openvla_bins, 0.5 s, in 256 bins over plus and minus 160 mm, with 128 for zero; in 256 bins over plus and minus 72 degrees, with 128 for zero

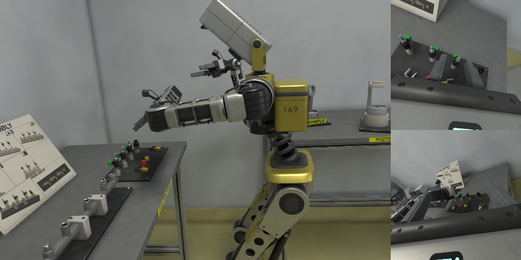R 10 -283 1485, -90 24 -37, -34 13 93, 110. L -249 -16 1314, -75 63 20, -2 -33 95, 38. Base. Camera 472, -7 -96 -27

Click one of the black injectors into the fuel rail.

128 128 128 128 128 128 255 111 169 161 122 97 109 88 128 128 128
